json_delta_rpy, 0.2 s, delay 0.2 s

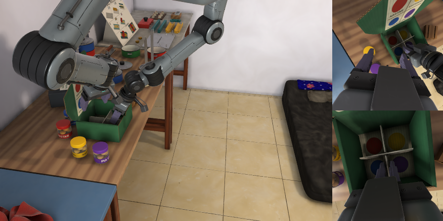R 329 90 48, 42 21 -89, 45 -89 0, 15. L 292 214 200, 52 -11 -85, -21 -98 0, 76. Base. Camera -506 837 775, 51 -68 -53, -80 -60 0

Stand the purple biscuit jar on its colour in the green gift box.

{"right": {"position": {"x": -2.6, "y": -2.1, "z": 17.0}}}
